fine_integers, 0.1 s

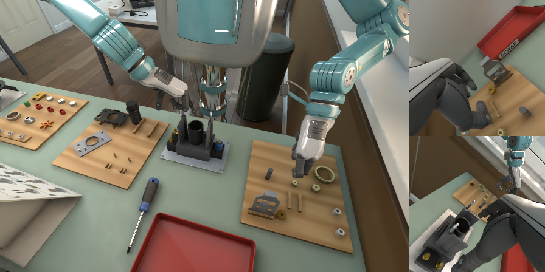R 381 -12 191, -9 2 -100, -3 100 2, 71, tips 16 -12 123, 16 104 124, 6 43 75. L 444 321 142, 0 0 -100, -100 0 0, 15, tips 18 -26 106, 17 -68 107, 6 -43 74. Base. Camera 781 182 567, -65 -18 -74, -28 96 1
38147,-1240,19130,406,-30520,-349,7053,1553,-1190,12308,1550,10386,12436,610,4342,7450,44426,32111,14154,22168,-22254,1,1452,1752,-2624,10600,1725,-6805,10741,631,-4348,7427,0,0,0

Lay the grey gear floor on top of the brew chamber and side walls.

38502,-3045,18461,199,-30578,-252,5418,1554,52,12419,1550,9116,12559,625,4370,7497,44425,32104,14153,22167,-22254,1,1483,1756,-2615,10602,1720,-6747,10744,629,-4353,7482,4,10,-4
